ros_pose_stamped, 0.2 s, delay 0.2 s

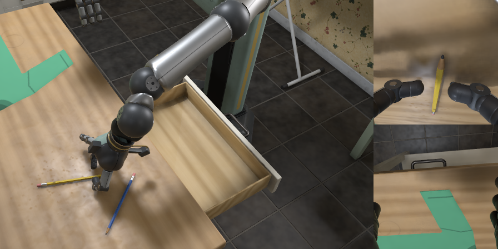R 578 36 1033, 0 0 -100, 0 100 0, 126, tips 0 -75 145, 23 74 147, 0 74 147, -23 74 147. L 764 488 871, 39 -24 -89, 34 93 -10, 24, tips 0 22 128, 23 -103 129, 0 -20 131, -23 -103 129. Camera 936 1043 1709, -42 -52 -75, -83 55 8
right_pose: {position: {x: 0.5778, y: 0.0357, z: 1.0326}, orientation: {x: 0.000, y: -1.000, z: 0.002, w: 0.001}}
right_gripper: {position: 0.1261}
right_thumb: {thumb_x: 0.0000, thumb_y: -0.0753, thumb_z: 0.1451}
right_index: {index_x: 0.0230, index_y: 0.0736, index_z: 0.1467}
right_middle: {middle_x: 0.0000, middle_y: 0.0736, middle_z: 0.1467}
right_ring: {ring_x: -0.0230, ring_y: 0.0736, ring_z: 0.1467}
left_pose: {position: {x: 0.7636, y: 0.4882, z: 0.8706}, orientation: {x: 0.158, y: 0.960, z: -0.087, w: 0.216}}
left_gripper: {position: 0.0241}
left_thumb: {thumb_x: 0.0000, thumb_y: 0.0219, thumb_z: 0.1285}
left_index: {index_x: 0.0230, index_y: -0.1027, index_z: 0.1291}
left_middle: {middle_x: 0.0000, middle_y: -0.0199, middle_z: 0.1308}
left_ring: {ring_x: -0.0230, ring_y: -0.1027, ring_z: 0.1291}

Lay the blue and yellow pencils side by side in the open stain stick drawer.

right_pose: {position: {x: 0.5771, y: 0.0357, z: 1.0330}, orientation: {x: 0.000, y: -1.000, z: 0.001, w: 0.001}}
left_pose: {position: {x: 0.7626, y: 0.4888, z: 0.8595}, orientation: {x: 0.157, y: 0.959, z: -0.086, w: 0.218}}
left_gripper: {position: 0.0243}
left_thumb: {thumb_x: 0.0000, thumb_y: 0.0217, thumb_z: 0.1293}
left_index: {index_x: 0.0230, index_y: -0.1027, index_z: 0.1292}
left_middle: {middle_x: 0.0000, middle_y: -0.0199, middle_z: 0.1310}
left_ring: {ring_x: -0.0230, ring_y: -0.1027, ring_z: 0.1292}
